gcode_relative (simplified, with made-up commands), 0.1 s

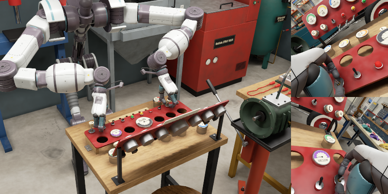R 716 -155 872, 4 -3 -100, 82 -57 5, 12, tips 24 35 134, 31 79 136, 8 56 81. L 683 243 872, 5 2 -100, -98 -22 -5, 11, tips 26 -36 134, 26 -80 136, 9 -54 85. Base. Camera 1917 -584 1806, -75 42 -51, 47 88 3

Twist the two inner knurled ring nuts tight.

T1 G91 G1 X0.0 Y0.3 Z0.2 A0.0 B0.0 C-0.3 S0.0
T2 G91 G1 X0.0 Y0.0 Z0.0 A0.0 B0.0 C0.0 S0.0
T2 M100 (index) 1.0 1.0 -0.9
